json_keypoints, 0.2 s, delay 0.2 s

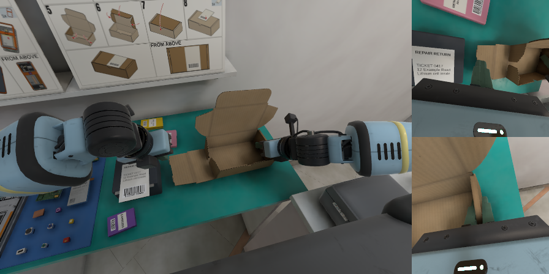R 518 -297 27, 69 15 -71, 8 -99 -13, 9. L 480 39 117, 33 -26 -91, -10 -97 24, 0. Base. Head -13 49. Camera 192 -17 504, 64 -15 -75, -22 -97 0
{"right": {"points": [435.7, -315.1, 112.1, 517.0, -283.0, 28.6, 519.4, -311.4, 25.0]}, "left": {"points": [440.0, 70.0, 225.5, 478.9, 29.5, 119.0, 480.8, 48.8, 114.2]}, "base": [0.0, 0.0, 0.000], "head": [-0.225, 0.850]}

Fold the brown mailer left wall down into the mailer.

{"right": {"points": [439.0, -341.2, 109.8, 518.6, -293.2, 32.9, 520.5, -315.7, 24.6]}, "left": {"points": [437.1, 76.4, 212.9, 481.0, 35.7, 108.5, 479.5, 54.6, 102.4]}}
